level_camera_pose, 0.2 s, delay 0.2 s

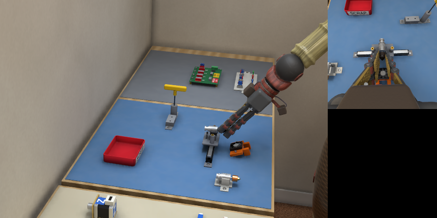R 232 764 1488, -58 80 11, 18 0 98, 17. Camera 844, 2 43 90, 100 -4 0
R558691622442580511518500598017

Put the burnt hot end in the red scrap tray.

R544683619446584511519500598000
